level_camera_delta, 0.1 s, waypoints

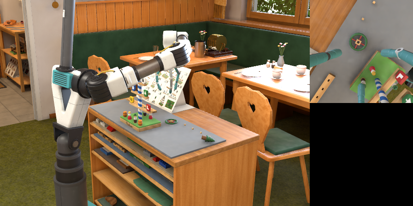R 76 655 2164, 0 100 -3, -77 -2 -63, 86, tips 0 -50 200, 43 25 199, -43 25 200. Base. Camera 1628, 0 32 95, 100 0 0

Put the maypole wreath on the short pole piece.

R510580500498506500501t500500500i500500500m500500500 B500499500
